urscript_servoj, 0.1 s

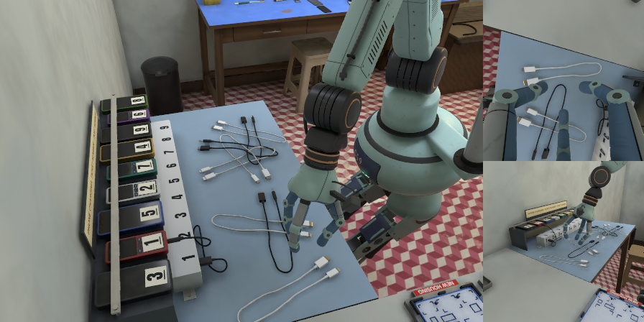R joints -37 16 111 3 23 49, 398 346 103, 23 32 -92, 95 -30 14, 56, tips 0 -36 147, 31 18 147, -31 18 147. Torso joints 203. Base. Camera 615 729 672, -18 -73 -66, -97 25 0
servoj([-0.6470, 0.2823, 1.9303, 0.0522, 0.3950, 0.8513])
rq_move(154)
set_thumb([0.000, -0.036, 0.147])
set_index([0.031, 0.018, 0.147])
set_middle([-0.031, 0.018, 0.147])
set_torso([0.203])
set_base([0.000, 0.000, 0.0000])

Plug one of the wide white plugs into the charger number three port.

servoj([-0.6876, 0.3487, 1.8558, -0.0587, 0.5390, 0.7138])
rq_move(155)
